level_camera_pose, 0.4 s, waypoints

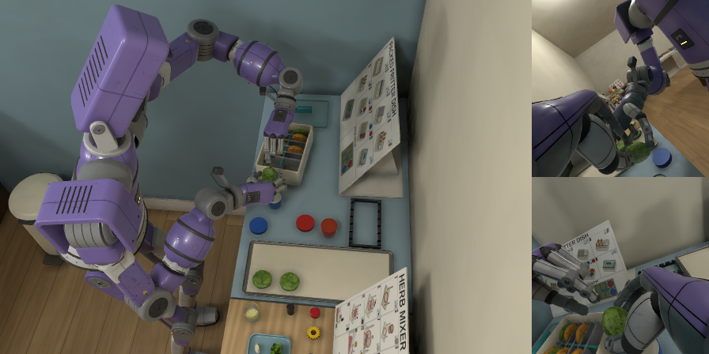R -84 1262 918, 23 50 84, 96 1 -27, 41, tips 15 16 124, 24 72 125, 6 74 125, -10 42 56. L -77 1217 952, -14 87 -48, 24 50 83, 16, tips 15 -25 124, 15 -69 126, 7 -43 75, -10 -40 66. Base. Camera 1395, -6 81 59, 100 8 0
R479816479523550584596501473041t500500500i500500500m500500500r500500500 L481804488486587452524550583016t500500500i500500500m500500500r500500500 B500500500

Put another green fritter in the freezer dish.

R480810483524550583596499473026t500507499i500497500m500496499 L481804488486587452524550583015t500499500i500501500
